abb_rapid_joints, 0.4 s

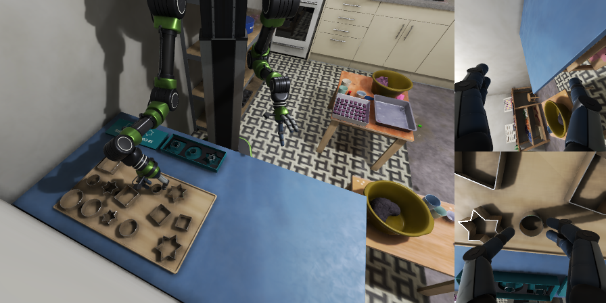R joints 16 24 80 41 -102 97, 604 -293 848, 0 0 -100, -22 -98 0, 51, tips 0 -34 146, 12 34 147, -12 34 147. L joints 9 -35 140 0 -73 -1, 422 274 941, 94 14 -32, -31 -5 -95, 126, tips 0 75 145, 12 -74 147, -12 -74 147. Torso joints 614. Base. Camera 1058 -22 1612, -64 3 -77, 3 100 1
T_ROB_R: MoveAbsJ [15.6,23.7,80.0,41.2,-102.3,96.9], vmax, fine, tool0;
T_ROB_R: g_MoveTo 51.1;
T_ROB_R: Set_thumb [0.0,-34.5,145.5];
T_ROB_R: Set_index [11.5,33.8,146.9];
T_ROB_R: Set_middle [-11.5,33.7,147.0];
T_ROB_L: MoveAbsJ [9.3,-35.2,140.1,0.4,-73.3,-0.8], vmax, fine, tool0;
T_ROB_L: g_MoveTo 126.1;
T_ROB_L: Set_thumb [0.0,75.2,145.4];
T_ROB_L: Set_index [11.5,-74.1,146.5];
T_ROB_L: Set_middle [-11.5,-74.1,146.5];
Set_torso [613.7];
Set_base [0.0,0.0,0.0];

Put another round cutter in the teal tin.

T_ROB_R: MoveAbsJ [15.6,23.4,78.1,40.9,-100.6,95.4], vmax, fine, tool0;
T_ROB_R: g_MoveTo 51.6;
T_ROB_R: Set_thumb [0.0,-34.7,145.5];
T_ROB_R: Set_index [11.5,34.2,146.9];
T_ROB_R: Set_middle [-11.5,34.1,147.0];
Set_base [0.0,0.1,0.0];
